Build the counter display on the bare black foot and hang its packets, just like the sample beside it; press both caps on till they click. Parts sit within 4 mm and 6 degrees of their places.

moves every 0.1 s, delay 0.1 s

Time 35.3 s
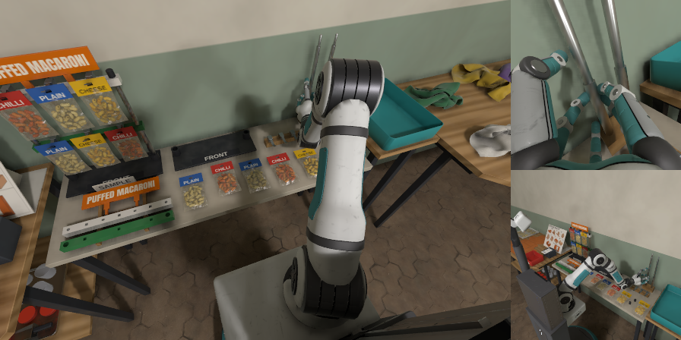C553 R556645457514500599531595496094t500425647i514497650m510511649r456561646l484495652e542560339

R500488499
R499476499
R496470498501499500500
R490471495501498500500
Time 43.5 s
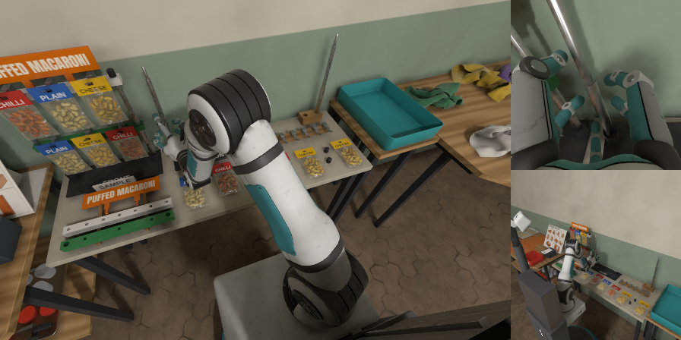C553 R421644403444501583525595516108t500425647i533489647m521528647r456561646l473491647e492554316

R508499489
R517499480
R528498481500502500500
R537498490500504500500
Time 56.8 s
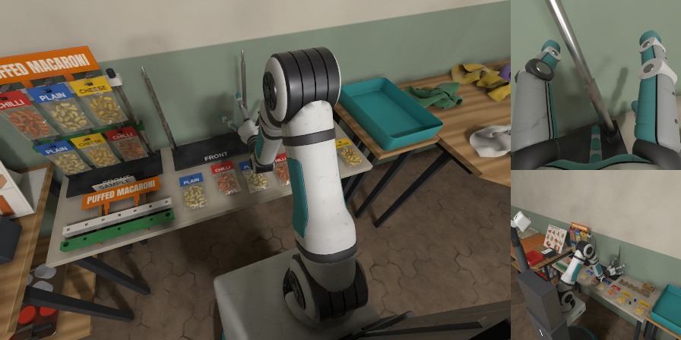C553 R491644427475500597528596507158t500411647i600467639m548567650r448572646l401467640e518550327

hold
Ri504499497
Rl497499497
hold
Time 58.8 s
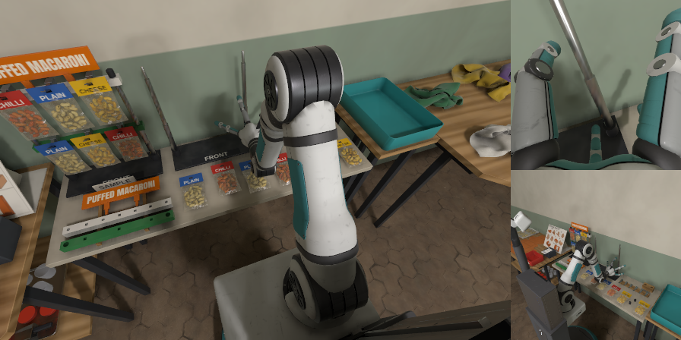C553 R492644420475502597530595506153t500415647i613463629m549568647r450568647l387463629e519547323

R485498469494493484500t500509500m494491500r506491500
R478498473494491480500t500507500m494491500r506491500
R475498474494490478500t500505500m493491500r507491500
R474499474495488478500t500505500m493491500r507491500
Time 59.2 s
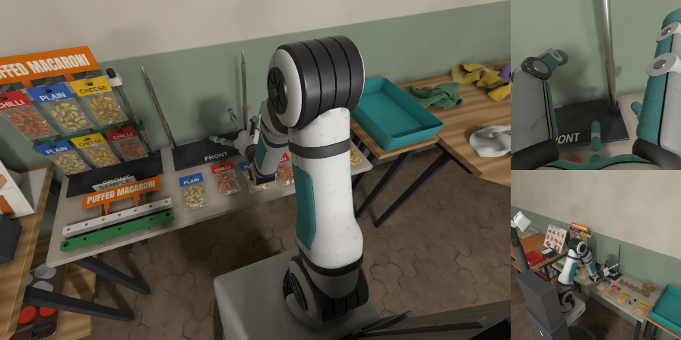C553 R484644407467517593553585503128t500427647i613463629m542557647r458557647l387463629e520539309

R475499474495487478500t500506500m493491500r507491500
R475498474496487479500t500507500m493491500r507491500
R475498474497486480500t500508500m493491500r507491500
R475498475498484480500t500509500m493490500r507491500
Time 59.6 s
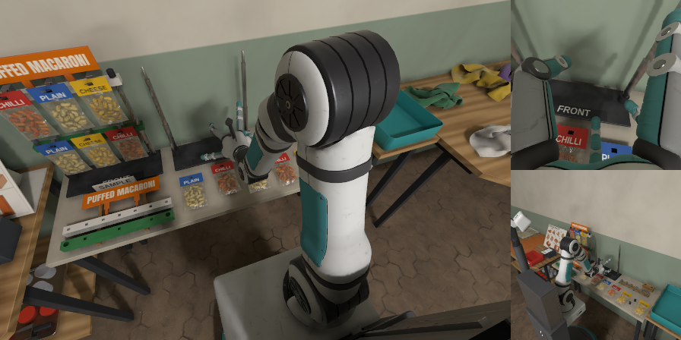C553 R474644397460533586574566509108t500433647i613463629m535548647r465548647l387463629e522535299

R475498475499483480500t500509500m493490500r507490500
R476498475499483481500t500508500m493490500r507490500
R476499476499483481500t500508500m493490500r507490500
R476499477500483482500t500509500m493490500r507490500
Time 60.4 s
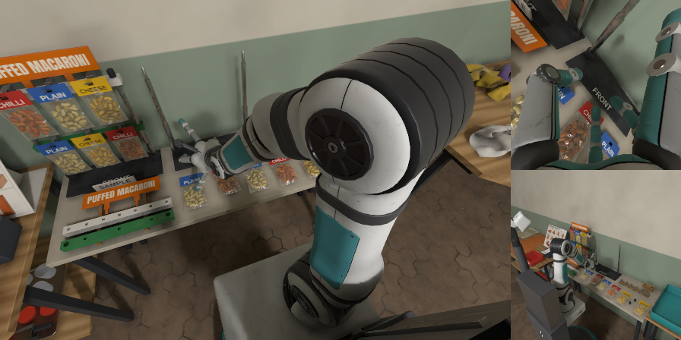C553 R452645375450561562584517551056t500456647i613463629m519525647r481526647l387463629e526530284

R476499477500480484500t500511499r503496499
R478499478501481484500t500511500m498497500
R481499482501484487500t500504498m497496498r503496498l501500501
R484499484500487491500t500518491i497501502m489484491r511485491l504502504
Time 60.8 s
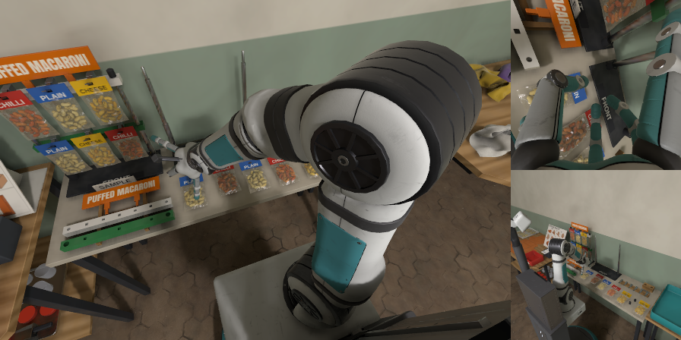C553 R442645365450572548567496574038t500470646i613463629m515521646r485520646l387463629e526530282

R486499485500488492500t500501500i499500500m500500501r500500501l500501500
R484499484500486491500t500499502i501500499m502503502l499500499
R480499481500482489500t500495505
R478499479501479487500t500511495i498501502m495493495r505493495l502500502
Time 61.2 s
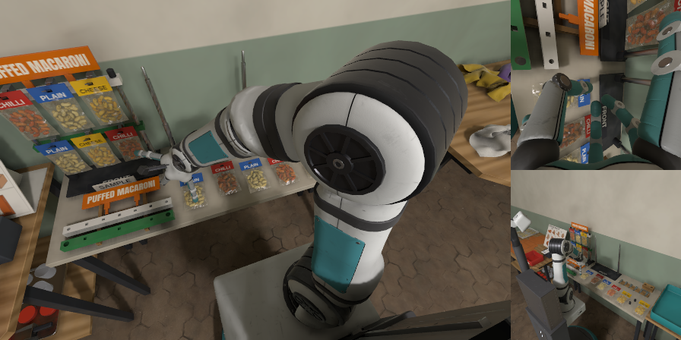C553 R434645357454580538546485588030t500475645i612464629m513517646r487517646l388464630e523531283

R477499478501478486500t500501501i500499500m501502501r499502500l500499500
R477499478501478486500i500499500
R478499478500479487500i501499499l499500499
R478499478500479488500
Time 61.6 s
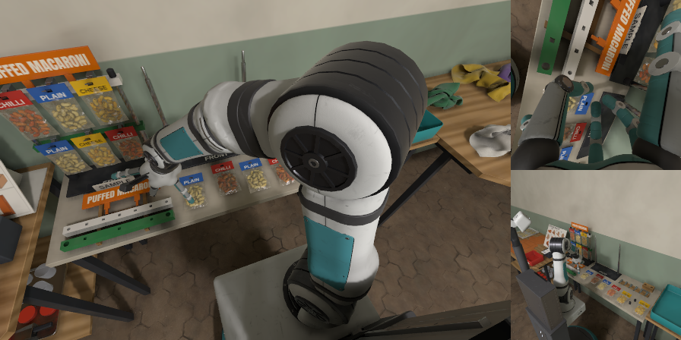C553 R424645347461589525511477597030t500477646i613463629m513518646r487518646l388463630e517532285

R478499479500478488500m501501500
R478499479500477488500
R477499478499477489500
R477499478499478489500
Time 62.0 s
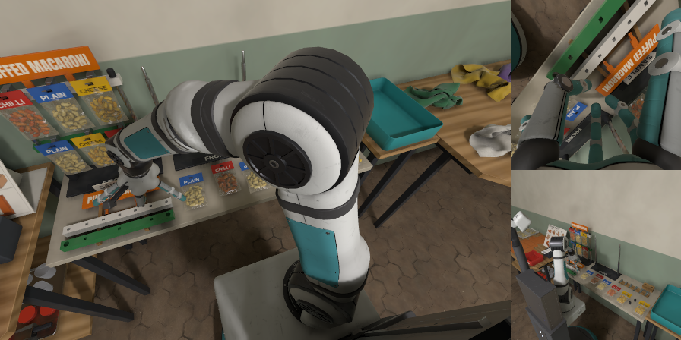C553 R414646337472595514474478594033t500476647i612463629m514520647r486520646l387463629e508535287

R478499479499478489500
R478499478499477489500
R477499478499477490500
R478500479499478490500
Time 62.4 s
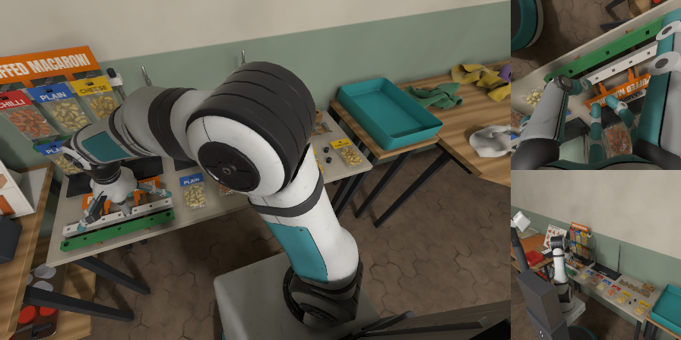C553 R404646327485599506440487579033t500476647i612463629m514520646r486520646l387463629e497540288

R481500481498480491500
R484503484498484493500
R487508489498488494500
R492512494499493496500
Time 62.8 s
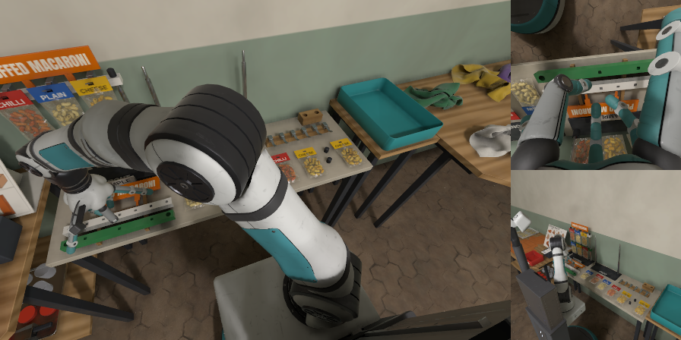C553 R396647319497600501420497560033t500476647i612463629m514520646r486520646l387463629e487546289

R497513499499497498500
R500509501
hold
R501500499
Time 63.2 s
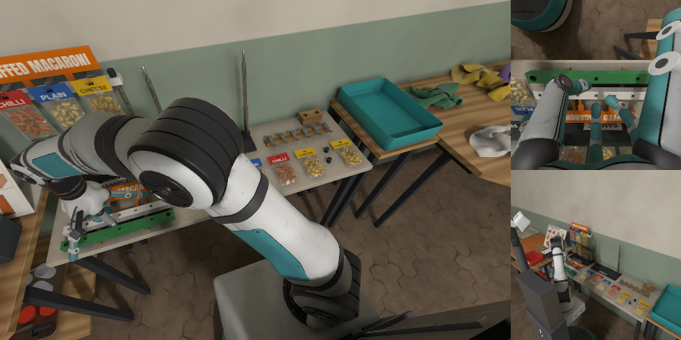C553 R395652319501600500417501556033t500476647i612463629m514520646r486520646l387463629e484548290

hold
hold
Rt500494500i497502502m509513500l501500500
Ri484506512m514519504
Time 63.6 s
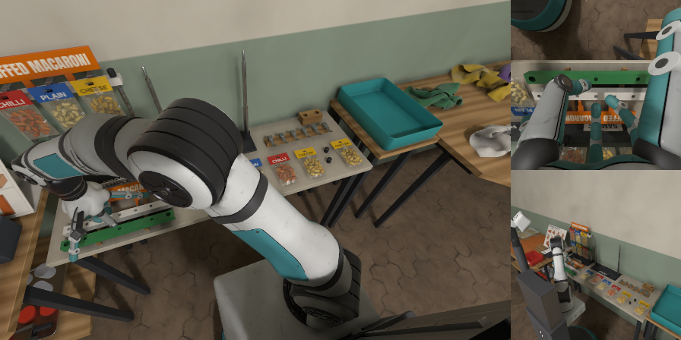C553 R395652318501600500417501556033t500476647i612463629m514520646r486520646l387464629e484548290

Ri481506513m517523505
Ri474509515m517524503
Ri473509512m518524499
Ri472509510m518524496
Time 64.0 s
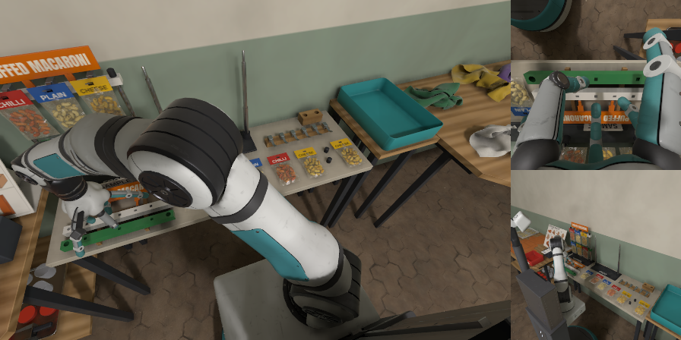C553 R395652318501600500417501556059t500470647i590471645m533546651r486520646l388464629e484548290

Ri471509506m518524494
Ri471509503m517524491
Ri471509501m516523488
Ri475508498m516522485
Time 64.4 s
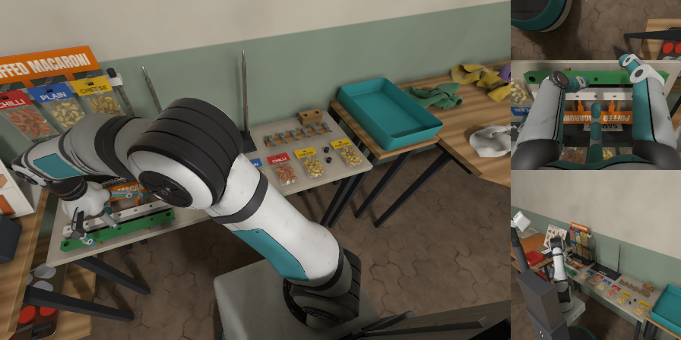C553 R395652318501600500417501556083t500470647i555482653m555575644r486520646l388464629e484548290

Ri481506496m512516487
Ri487504496
R501501500i492503496
R501510501
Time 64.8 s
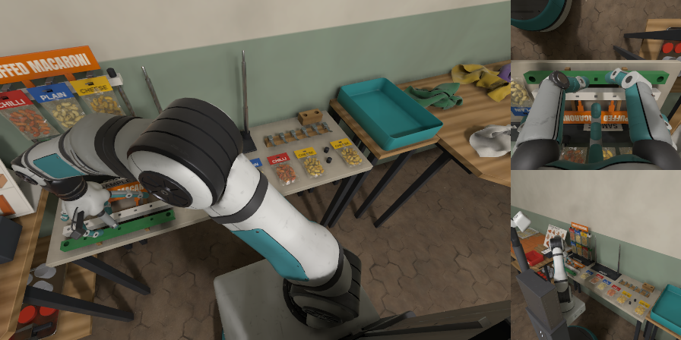C553 R395652318501600500417500556098t500470647i533489649m568594631r486520646l388464629e484549290

R501520501
R500528502
R500530502
R501526501
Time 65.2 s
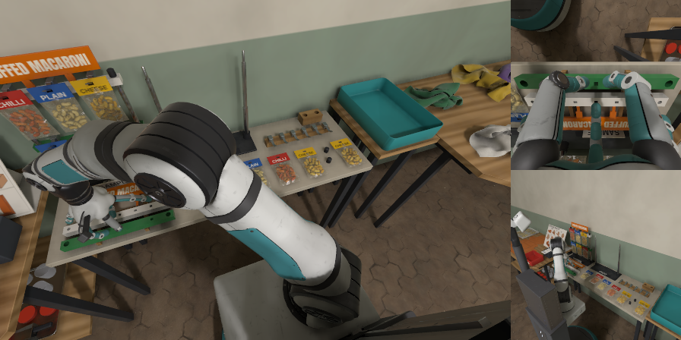C553 R394660319501600500417501556099t500470647i530490647m569595630r486520646l388464629e481551291

R501519499
R502513497
R503509496
R503504497
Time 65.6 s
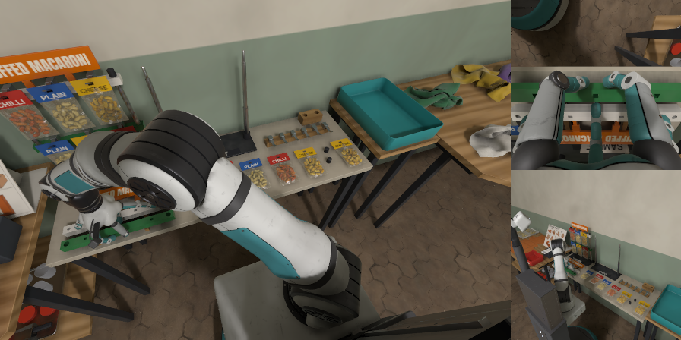C553 R395670319501600500417500556098t500470647i530490647m569595630r487519646l388464629e477554292

Rr497502502
R501501499r497502503
Rr497501503
Rr505492501
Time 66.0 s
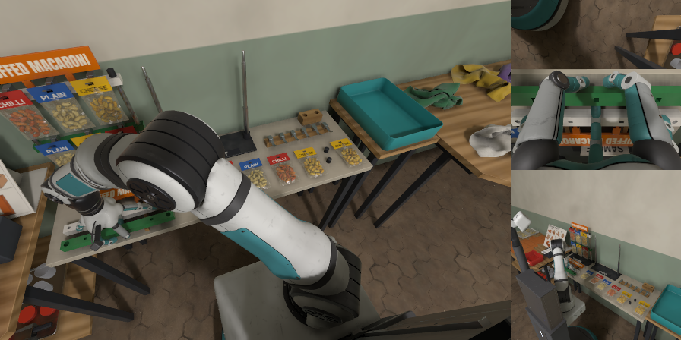C553 R395671318500600500417500556099t500470647i530490647m569595630r485520647l388464629e477554292

Rr508489500
hold
Rr510488496
Rr510489495
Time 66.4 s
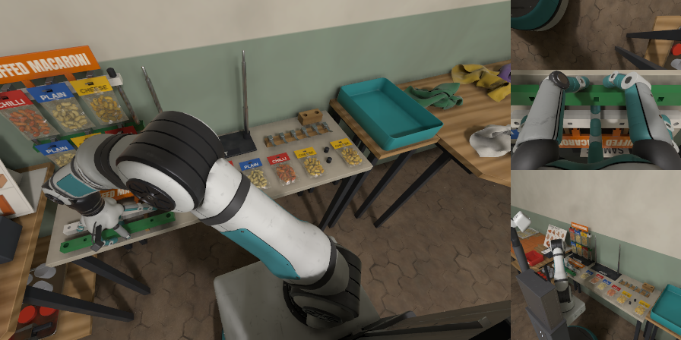C553 R395671318501600500417500556093t500470647i530490647m569595630r490512649l388464629e477554292

hold
Rt500501499i498501499
Rt500503498i497503498
Rt500504498i495505498
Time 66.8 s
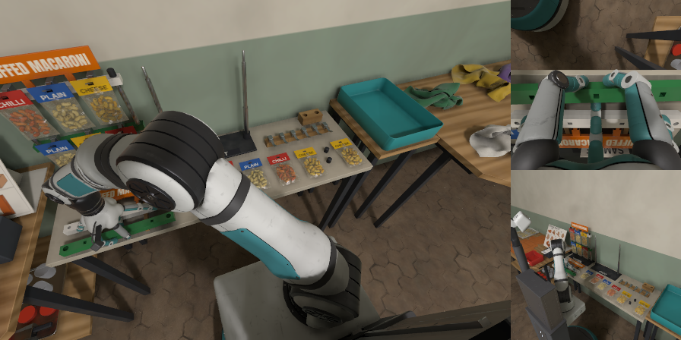C553 R395671318501600500417501556091t500468647i531488647m569595630r493510649l388464629e477554292

Rt500505498i494507497
Rt500506498i493509497
hold
hold
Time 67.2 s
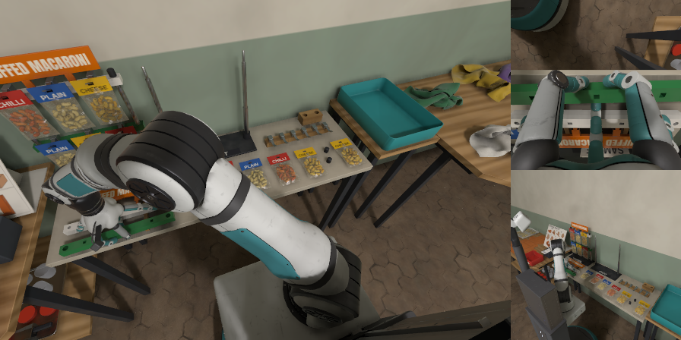C553 R395671318501600500417500556091t500470646i530490647m569595630r493511649l388464629e477554292

R501498500
R501495500e499497500
R501490499e499493500
R501486499e499488500
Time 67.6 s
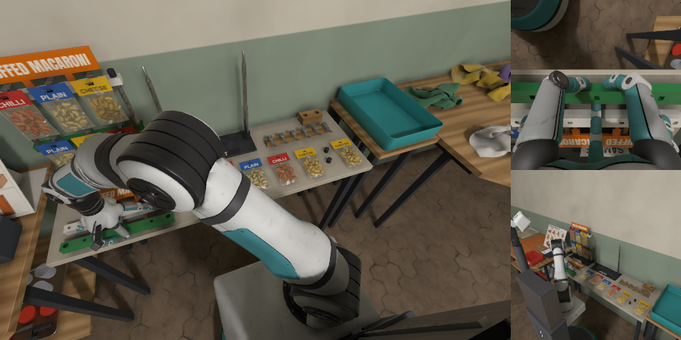C553 R395671318501600500417501556091t500471646i529493646m569595630r492512650l388464629e478554292

R501482499e498484500
R501478500e499480500
R501474500e500479500
R501471500e501478499
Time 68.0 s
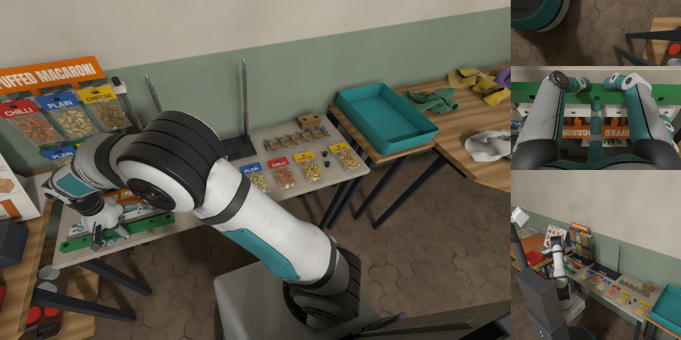C553 R395671318501600500417500556091t500471646i529493646m569595630r492512650l388464629e478554292

R501473499e500479499
R501477499e499480500
R501479499e498481500
R501478500e499481500
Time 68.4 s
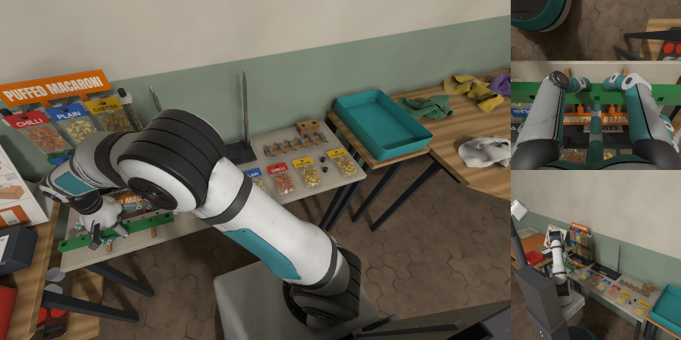C553 R395669318500600500417500556091t500471646i529493646m569595630r492512650l388464629e478554292

R501479500e499481500
R501478499e499481500
R501479499e499481500
R501479499e499481500
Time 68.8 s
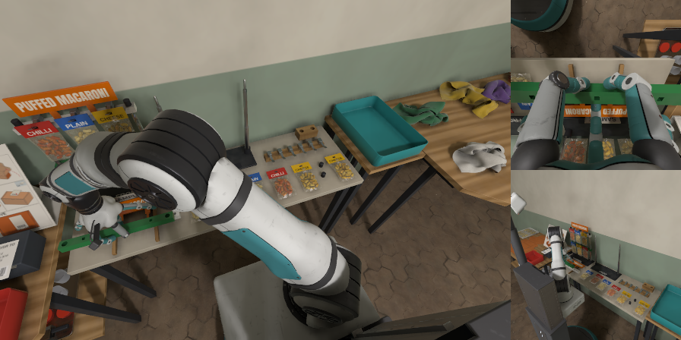C553 R395669318501600500417500556091t500471646i529493646m569595630r492512650l388464629e478554292

R502478500e499481500
R502478500e499481500
R501479500e499481500
R501478499e499481500
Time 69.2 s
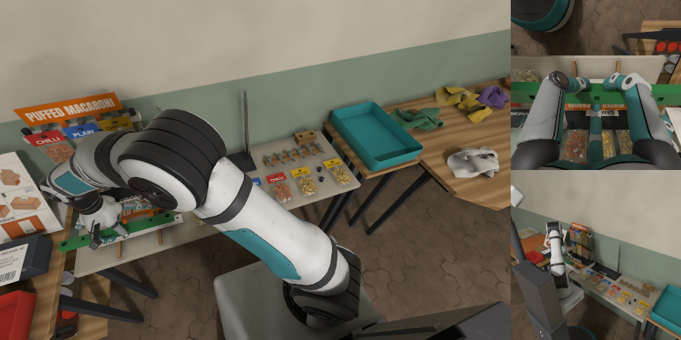C553 R395669318501600500417500556091t500471646i529493646m569595630r492512650l388464629e478554292

R501478499e499481500
R501479499e498481500
R501479499e498481500
R501477499e499480500
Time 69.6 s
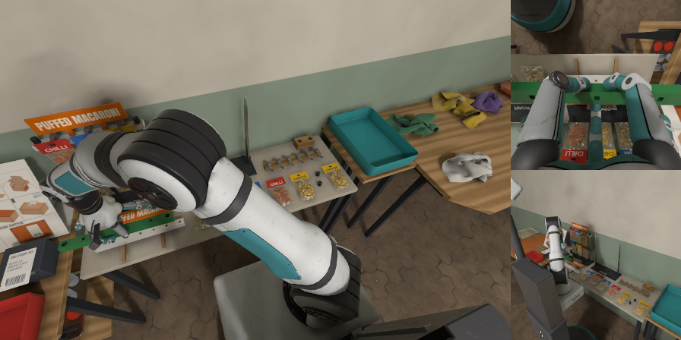C553 R395670318501600500417501556091t500471646i529493646m569595630r492512650l388464629e478553292

R502477500e499480500
R502478500e499480500
R501478500e499480500
R501477499e499480500
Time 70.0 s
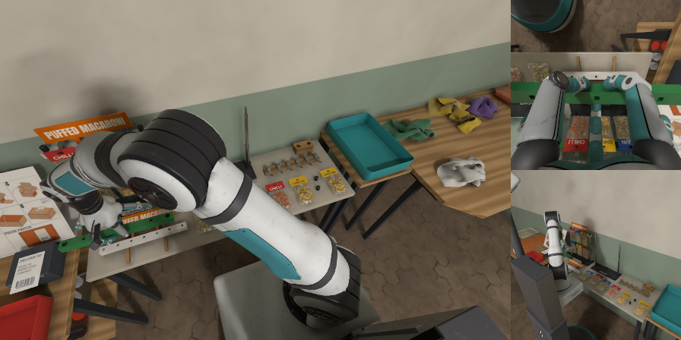C553 R395670318501600500417500556091t500471646i529493646m569595630r492512650l388464629e478552292

R501477499e499480500
R501478499e499480500
R501478499e499480500
R502478499e499480500
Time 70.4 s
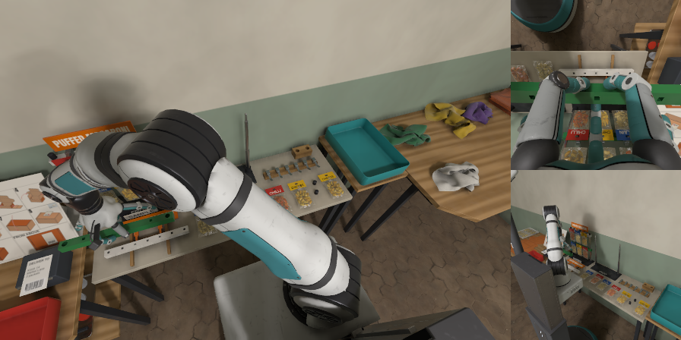C553 R395670318500600500417500556091t500471646i529493646m569595630r492512650l388464629e478554292

R502480500e498481500
R501485500e497484501
R501490499e497491500
R501494499e498496500
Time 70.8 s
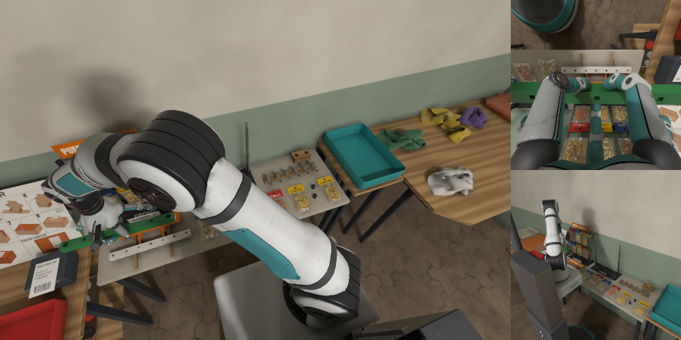C553 R395671318501600500417501556091t500471646i529493646m569595630r492512650l388464629e477554292

hold
hold
R503497501
R508494510
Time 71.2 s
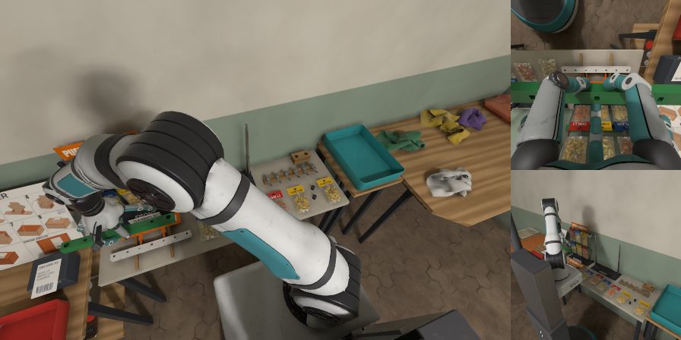C553 R395672318501600500417501556091t500471646i529493646m569595630r492512650l388464629e477555292

R515491520501500500500
R522488531501500501500
R527487537501499501500
R529485541502499500500
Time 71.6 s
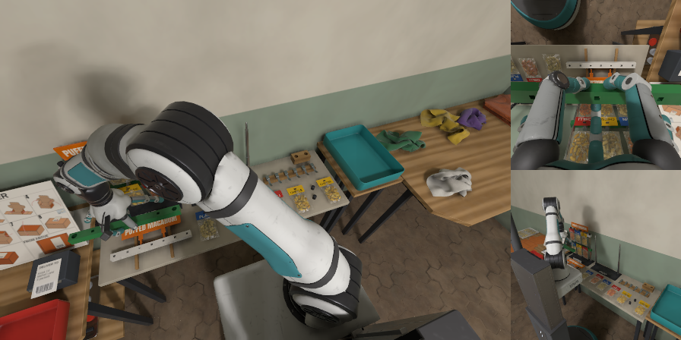C553 R400669327500600501417500556091t500471646i529493646m569595630r492512650l388464629e482552295

R529486542502500500500
R529485542
R529485542501500500500
R529485542502500500500
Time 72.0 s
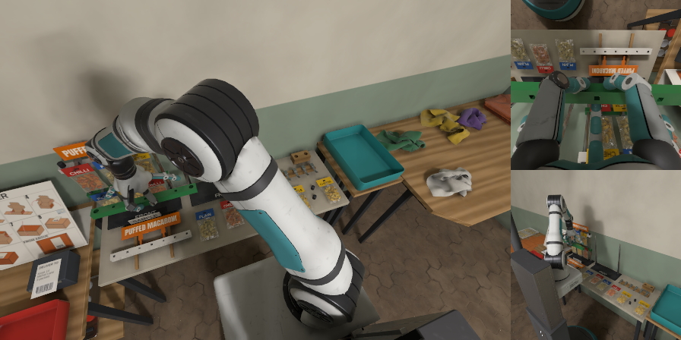C553 R414663348499600502417498556091t500471646i529493646m569595630r492512650l388464629e491548302

R529486542502500500500
R529485542502499501500
R529485542502499501500
R530485541502500500500
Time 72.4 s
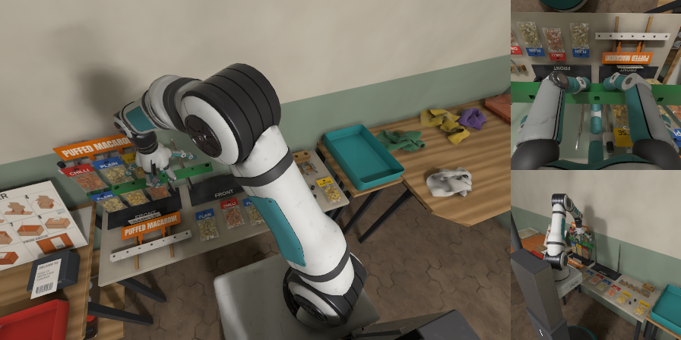C553 R425657367498600505416496555091t500471646i529493646m569595630r492512650l388464629e497546307

R530486541
R529485542502500500500
R529486542
R529486542502500501500
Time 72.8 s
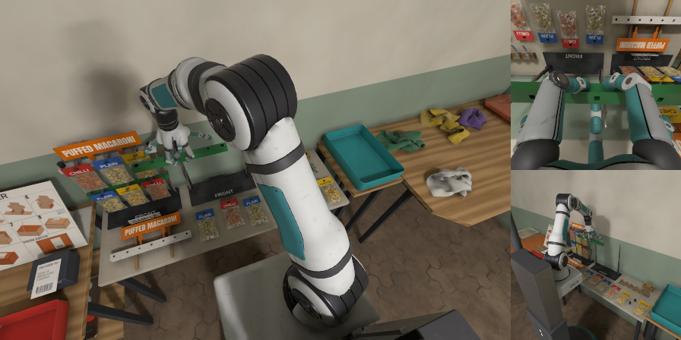C553 R437651386498600507416494555091t500471646i529493646m569595630r492512650l388464629e502547313

R529486542502500501500
R529485541502500500500
R527488539502500500500
R521495534
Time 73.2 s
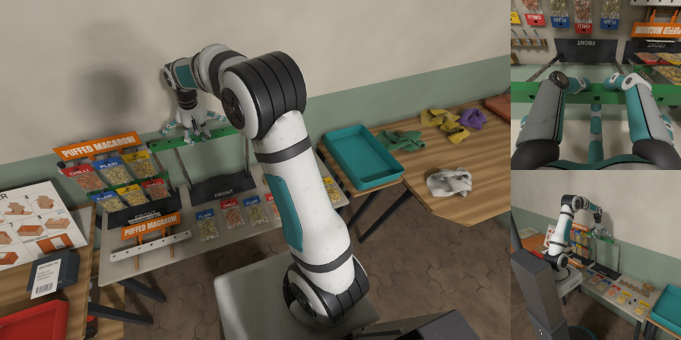C553 R448647402497600509416493554091t500471646i529493646m569595630r492512650l388464629e505549318

R515502529
R510505521
R507505513
hold
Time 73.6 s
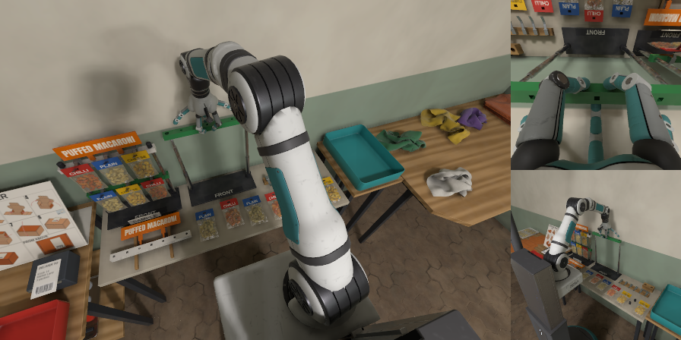C553 R454647415497600509416492554091t500471646i529493646m569595630r492512650l388464629e505554325

hold
hold
R502498500
hold
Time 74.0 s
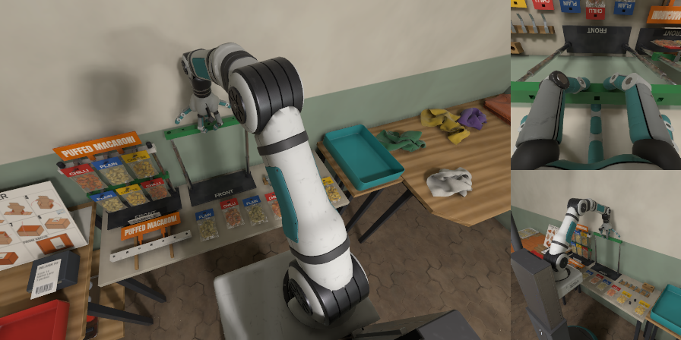C553 R455648417497599510416492554091t500471646i529493646m569595630r492512650l388464629e505554326

hold
R501498499
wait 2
R501507499500499501500
R500516500
